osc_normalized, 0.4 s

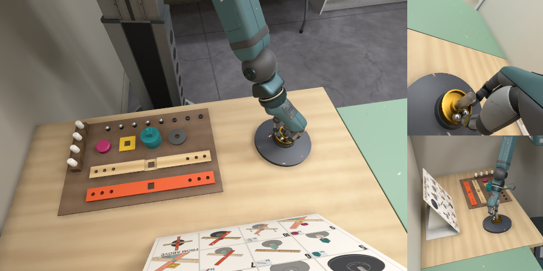R 435 566 61, 0 0 -100, 57 82 1, 10, tips 14 30 125, 16 65 126, 6 45 63. Base. Camera 774 392 605, -51 -9 -86, -9 99 -5

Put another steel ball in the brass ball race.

[-0.008, -0.054, 0.076, 0.000, 0.001, -0.013, 0.77, -0.001, -0.017, 0.000, 0.001, 0.010, 0.000, 0.000, -0.014, 0.030, 0.000, 0.000, 0.000]
